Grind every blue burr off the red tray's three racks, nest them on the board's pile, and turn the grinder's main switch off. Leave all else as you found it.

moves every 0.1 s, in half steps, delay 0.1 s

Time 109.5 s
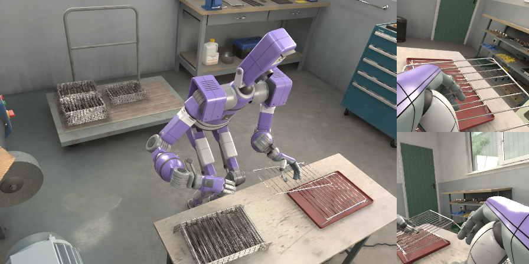C538 R558751480568561541573454449036t515521624i521572626m504572625r488573622e477751537 L641765511524564427405501469052t515487623i520415624m504425624r488423620e621772600

B509475429
B510473426
B510472423
B510471419
B510471417
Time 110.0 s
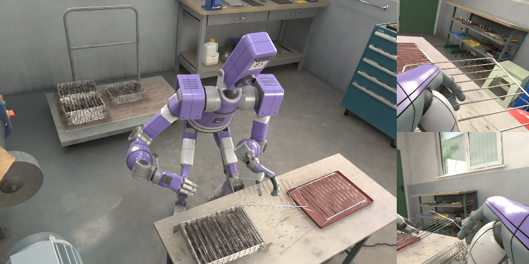C538 R519751475576561523558454432036t515521624i521572626m504572625r488573622e453751551 L607765485505564423400501494052t515487623i520415624m504425624r488423620e608772575

B511469413
Lt504465493i500528496m500502500r499503500 B511469413
B511468411
B511468409
B512468410
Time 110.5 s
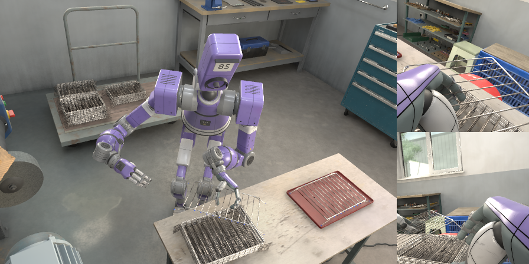C538 R466751484579561497532454417036t515521624i521572626m504572625r488573622e430751575 L552765464480564426404501527052t516487623i521415624m504425624r487423620e586772550

L500498500501500502500 B511469411
B511468411
L501498502 B511468412
B511470415
B511471417
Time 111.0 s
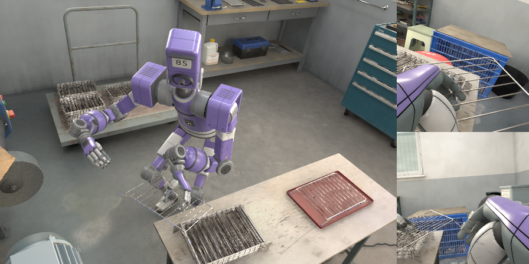C538 R420751509574561472504454411036t515521624i521572626m504572625r488573622e416751606 L495765463457564436417500556052t516487623i521415624m504425624r487423620e555772534

B510471419
B510472423
B510473426
B509476431
B509477434
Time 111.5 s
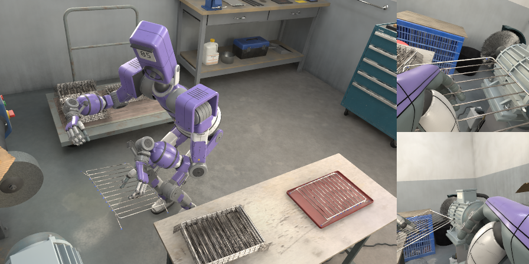C538 R388751542562561452478454414036t515521624i521572626m504572625r488573622e412751637 L447765477440564451437500578052t516487623i521415624m504425624r487423620e524772528

B508478437
B508479442
B507482449
B506484454
B505486460
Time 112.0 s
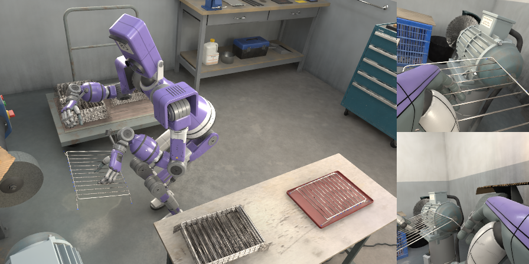C538 R371751573551561439460454421036t515521624i521572626m504572625r488573622e415751660 L414765496431564465455500589052t516487623i521415624m504425624r487423620e501772529

Lt502465493m500502499r501503500 B505488466
B505490472
B504493478
B502495485
B501497491
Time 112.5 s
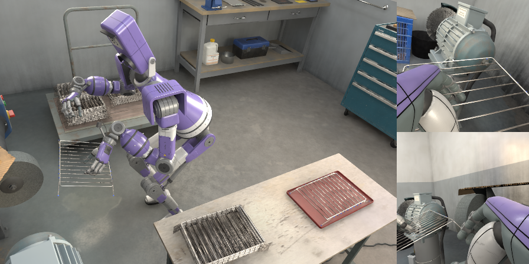C538 R365751590543561434451454426036t515521624i521572626m504572625r488573622e418751672 L399765509428564474466500594052t516487623i521415624m504426623r488423620e489772532

hold
hold
hold
hold
L500500500
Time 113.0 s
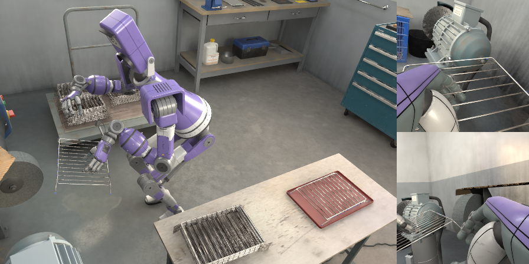C538 R365751593542561433450454426036t515521624i521572626m504572625r488573622e419751673 L397765511427564475467500595052t515487623i521415624m504426623r488423620e487772532

hold
hold
hold
hold
hold
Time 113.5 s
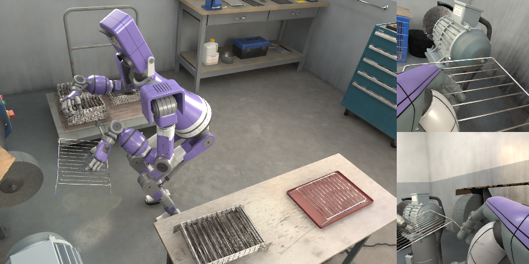C538 R364751593542561433450454426036t515521624i521572626m504572625r488573622e419751673 L397765511427564475467500595052t515487623i521415624m504426623r488423620e487772532

hold
hold
hold
hold
hold
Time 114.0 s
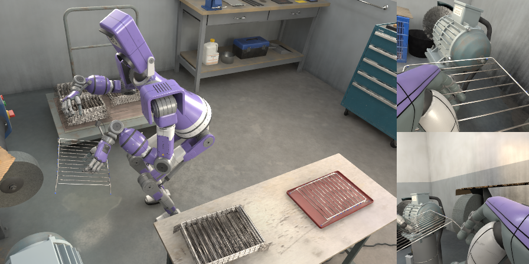C538 R364751593542561433450454426036t515521624i521572626m504572625r488573622e419751673 L397765511427564475467500595052t515487623i521415624m504426623r488423620e487772532

hold
hold
hold
hold
hold
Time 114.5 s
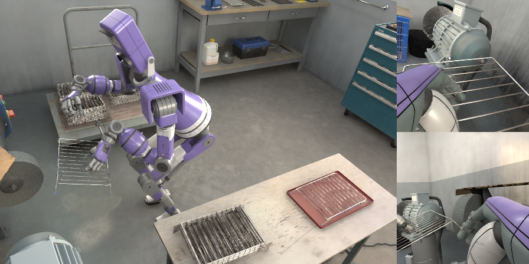C538 R364751593542561433450454426036t515521624i521572626m504572625r488573622e419751673 L397765511427564475467500595052t515487623i521415624m504426623r488423620e487772532

hold
hold
hold
hold
hold
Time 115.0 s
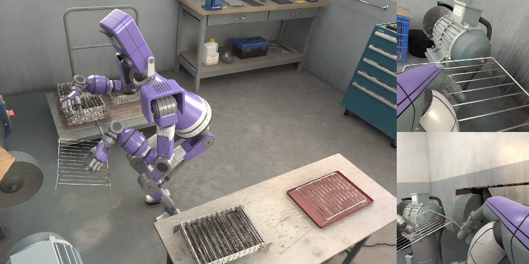C538 R364751593542561433450454426036t515521624i521572626m504572625r488573622e419751673 L397765511427564475467500595052t515487623i521415624m504426623r488423620e487772532

hold
hold
hold
hold
hold
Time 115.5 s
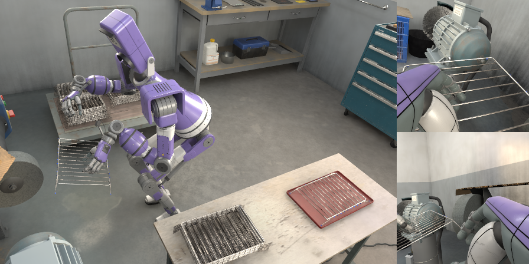C538 R364751593542561433450454426036t515521624i521572626m504572625r488573622e419751673 L397765511427564475467500595052t515487623i521415624m504426623r488423620e487772532

hold
hold
hold
hold
hold
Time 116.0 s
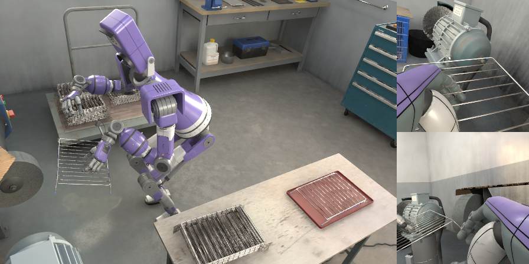C538 R364751593542561433450454426036t515521624i521572626m504572625r488573622e419751673 L397765511427564475467500595052t515487623i521415624m504426623r488423620e487772532

hold
hold
Lm500501500
hold
hold
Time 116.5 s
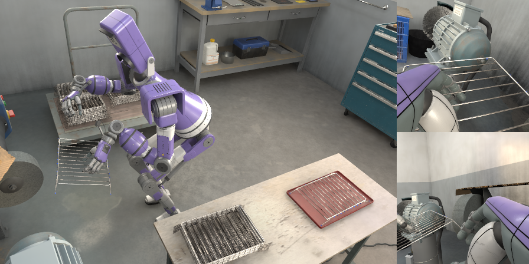C538 R364751593542561433450454426036t515521624i521572626m504572625r488573622e419751673 L397765511427564475467500595052t515487623i521415624m504426623r488423620e487772532

hold
hold
hold
hold
hold
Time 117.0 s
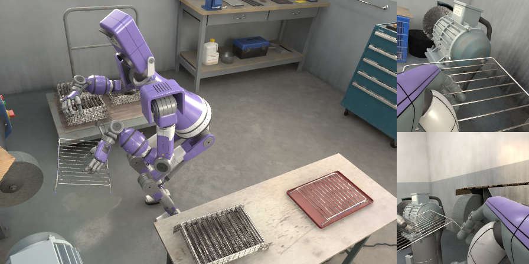C538 R364751593542561433450454426036t515521624i521572626m504572625r488573622e419751673 L397765511427564475467500595052t515487623i521415624m504425624r488423620e487772532

hold
hold
hold
hold
hold
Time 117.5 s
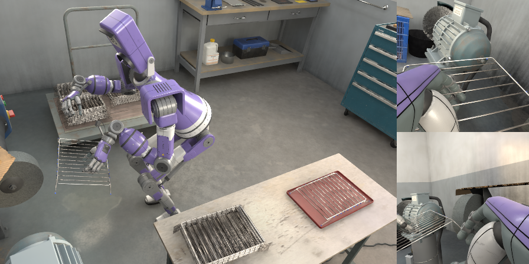C538 R364751593542561433450454426036t515521624i521572626m504572625r488573622e419751673 L397765511427564475467500595052t515487623i521415624m504425624r488423620e487772532

hold
hold
hold
hold
hold
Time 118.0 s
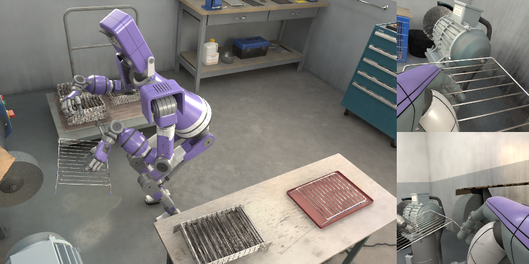C538 R364751593542561433450454426036t515521624i521572626m504572625r488573622e419751673 L397765511427564475467500595052t515487623i521415624m504425624r488423620e487772532

hold
hold
hold
hold
hold
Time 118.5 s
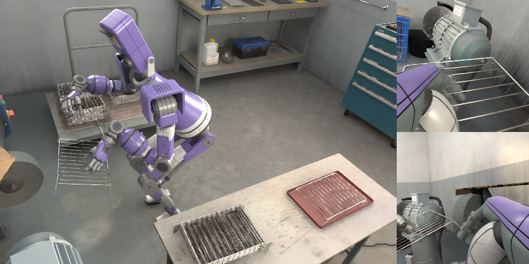C538 R364751593542561433450454426036t515521624i521572626m504572625r488573622e419751673 L397765511427564475467500595052t515487623i521415624m504425624r488423620e487772532

hold
hold
hold
hold
hold
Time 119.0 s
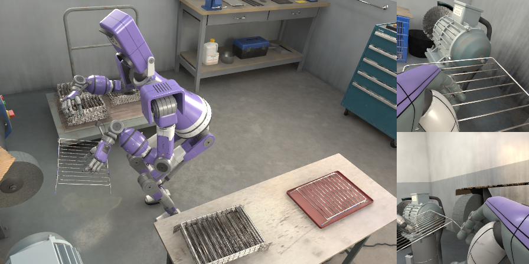C538 R364751593542561433450454426036t515521624i521572626m504572625r488573622e419751673 L397765511427564475467500595052t515487623i521415624m504425624r488423620e487772532

hold
hold
hold
hold
hold
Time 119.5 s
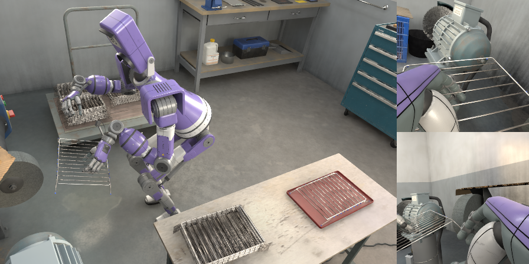C538 R364751593542561433450454426036t515521624i521572626m504572625r488573622e419751673 L397765511427564475467500595052t515487623i521415624m504425624r488423620e487772532

hold
hold
hold
hold
hold
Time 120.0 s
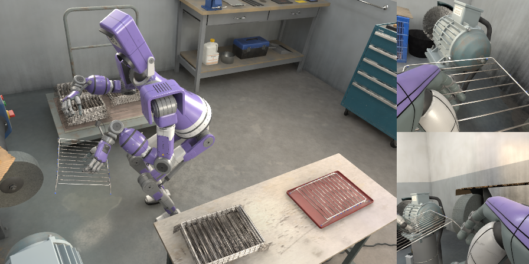C538 R364751593542561433450454426036t515521624i521572626m504572625r488573622e419751673 L397765511427564475467500595052t515487623i521415624m504425624r488423620e487772532

hold
hold
hold
hold
hold
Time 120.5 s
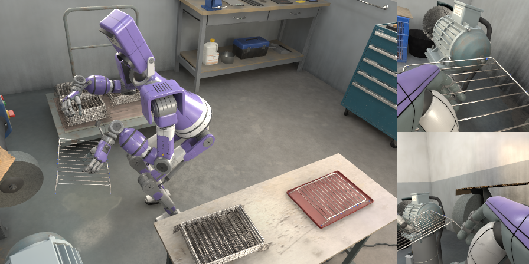C538 R364751593542561433450454426036t515521624i521572626m504572625r488573622e419751673 L397765511427564475467500595052t515487623i521415624m504425624r488423620e487772532

hold
hold
hold
hold
hold
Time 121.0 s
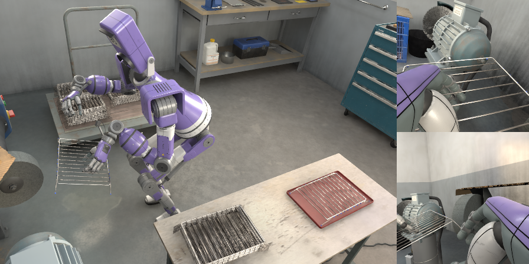C538 R364751593542561433450454426036t515521624i521572626m504572625r488573622e419751673 L397765511427564475467500595052t515487623i521415624m504425624r488423620e487772532

hold
hold
hold
hold
hold
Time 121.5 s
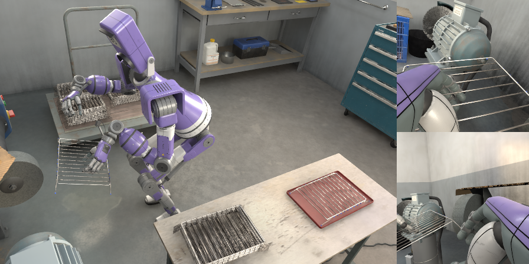C538 R364751593542561433450454426036t515521624i521572626m504572625r488573622e419751673 L397765511427564475467500595052t515487623i521415624m504425624r488423620e487772532

hold
hold
hold
hold
hold
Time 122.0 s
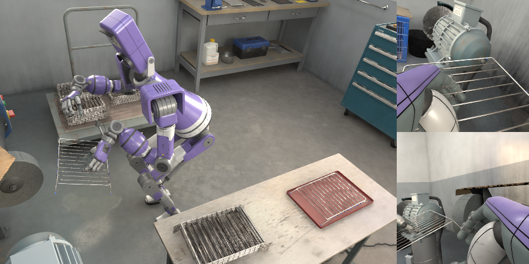C538 R364751593542561433450454426036t515521624i521572626m504572625r488573622e419751673 L397765511427564475467500595052t515487623i521415624m504425624r488423620e487772532

hold
hold
hold
hold
hold
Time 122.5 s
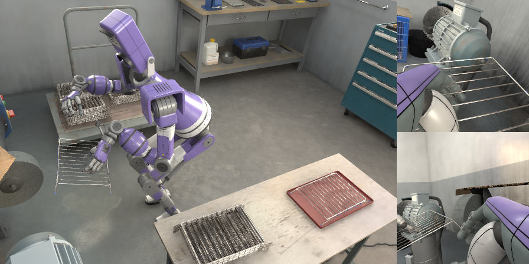C538 R364751593542561433450454426036t515521624i521572626m504572625r488573622e419751673 L397765511427564475467500595052t515487623i521415624m504425624r488423620e487772532

hold
hold
hold
hold
hold
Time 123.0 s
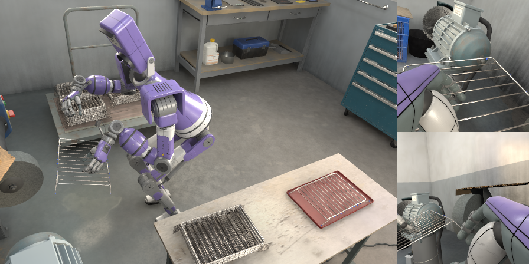C538 R364751593542561433450454426036t515521624i521572626m504572625r488573622e419751673 L397765511427564475467500595052t515487623i521415624m504425624r488423620e487772532

hold
hold
L501514502507500504500
L499532502517500508500
L499550504525498510500
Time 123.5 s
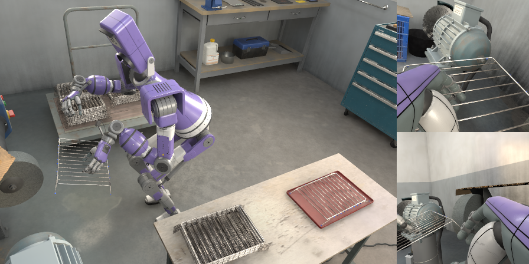C538 R364751593542561433450454426036t515521624i521572626m504572625r488573622e419751673 L397766511427564476468498595052t515487623i521415624m504425624r488423620e488771532

L498562507532498512500e530496490
L498572507537498515500e534494472
L499578504538498517500e539492477
L500580506540498516500e542492503
L498578509540498516500i499528496m501500500r499504500e540492516
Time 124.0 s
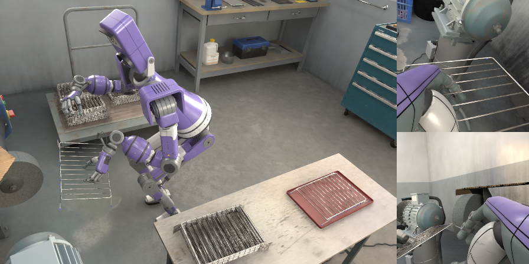C538 R364751593542561433450454426036t515521624i521572626m504572625r488573622e419751673 L396780512420560491468471590052t515487623i521415624m504425624r488423620e497770530

L498580509542498516500e534492511
L498580509540498516500e531494500
L498582507540498516500e525494501
L498584507540500516500e518496505
L494582500540500516500e507498511
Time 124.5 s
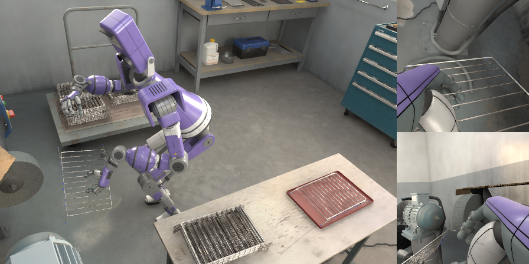C538 R365751593542561433450454426036t515521624i521572626m504572625r488573622e419751673 L395801515412547508473437573052t515487623i520415624m505425624r487424620e505769532

L489582489540498516500e495502495
L477572461530498512500e475502461
L466556430519500507500
L459534412
L460520415
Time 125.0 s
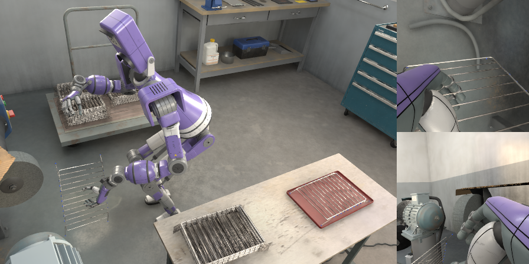C538 R365751593542561433450454426036t515521624i521572626m504572625r488573622e419751673 L391820511407530520482414549052t515487623i520415624m505425624r487424620e501769526

L463506433
L467498455
L472492472500500500500
L478492481e478498481
L489496491e491498488
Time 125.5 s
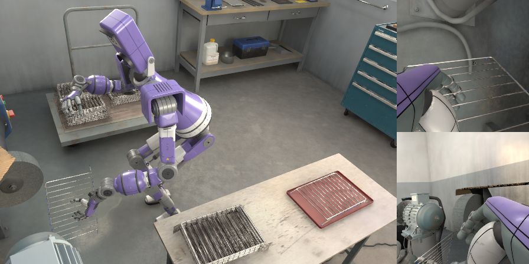C538 R364751593542561433450454426036t515521624i521572626m504572625r488573622e419751673 L381823494407529521483413547052t515487623i520415624m505425624r487423620e491768515

L495496497e496498495
hold
hold
L497500497
L497500497500500500500
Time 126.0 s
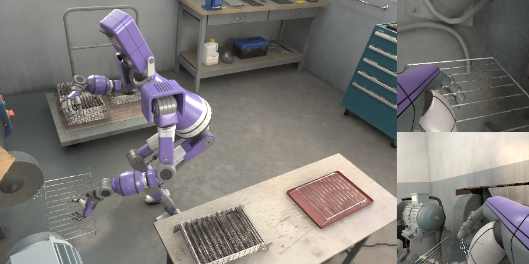C538 R364751593542561433450454426036t515521624i521572626m504572625r488573622e419751673 L380823493407529521484414548052t513487623i520415624m505424624r487422620e490767513

L501500504499500502500t506465493m500502500r501505500
L504496515497500503500
L498486530497502505500
L486472539497504505500
L476458542497504505500r500502500
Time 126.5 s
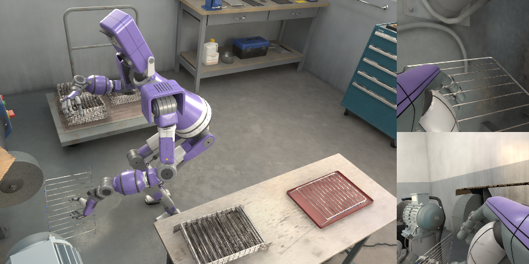C538 R365751593542561433450454426036t515521624i521572626m504572625r488573622e419751673 L379821495406527521486414550052t516487623i521415624m505425624r488424621e491768515

L469448538495504505500
L471452524
L478466512r500504500e489502497
L488482503e494500493
L496492499499500502500
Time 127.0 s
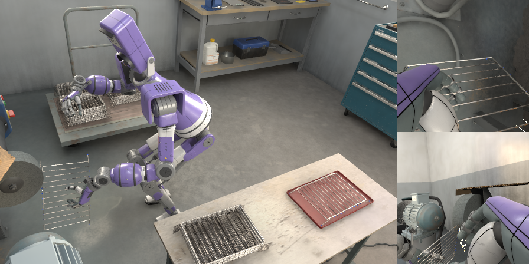C538 R364751593542561433450454426036t515521624i521572626m504572625r488573622e419751673 L373811503406525523490415552052t515487623i521415624m505425624r488423621e488769520

L499498498
hold
hold
hold
hold
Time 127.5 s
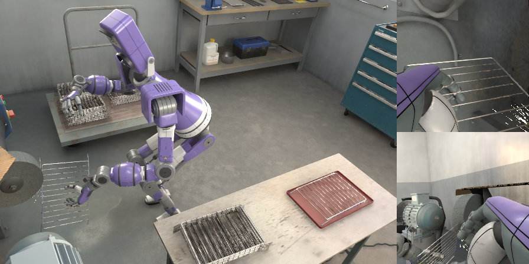C538 R364751593542561433450454426036t515521624i521572626m504572625r488573622e419751673 L373810503406524523491416553052t515487623i520415624m505425624r488423621e488769519

hold
hold
hold
hold
hold
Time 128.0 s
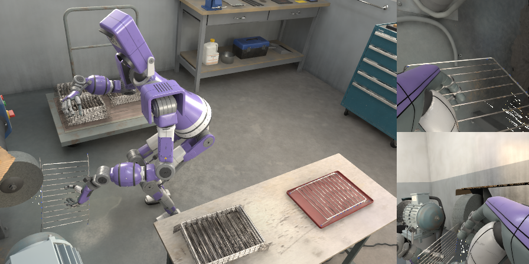C538 R364751593542561433450454426036t515521624i521572626m504572625r488573622e419751673 L373810503406524523491416553052t515487623i520415624m505425624r488423621e488769519

hold
hold
L498496501
hold
L499494502
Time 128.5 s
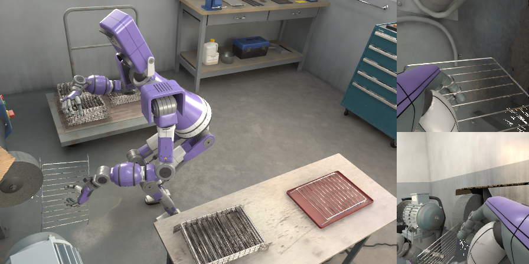C538 R364751593542561433450454426036t515521624i521572626m504572625r488573622e419751673 L372810503406524523491416553052t515487623i520415624m505425624r488423621e488769519

L499492502t506465493
L498488507
L498484509
L496482509502500499500
L498484509
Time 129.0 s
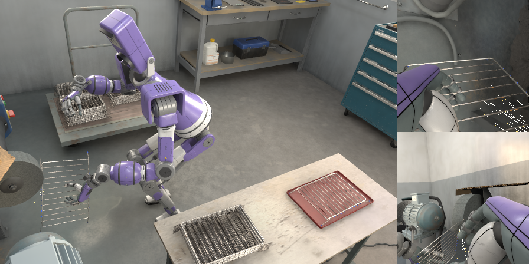C538 R364751593542561433450454426036t515521624i521572626m504572625r488573622e419751673 L372808504406524523491416553052t515487623i520415624m505425624r488423621e488770520

L496482509
L496480509i500526496m499501500r500504499
L496480509
L496480509
L496482509i500528496
